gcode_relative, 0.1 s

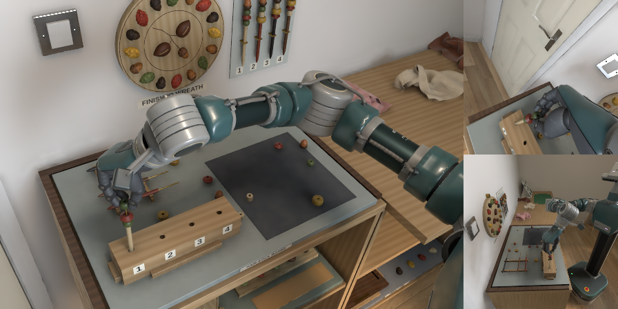R 610 52 206, 0 0 -100, 100 2 0, 10, tips 15 33 124, 24 60 126, 6 56 125, -10 42 56, -22 42 51. Base. Camera 224 427 785, 33 -66 -67, -87 -49 5

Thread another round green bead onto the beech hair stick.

G91 G1 X0.0 Y0.0 Z0.0 A0.0 B0.0 C0.0 S0.0
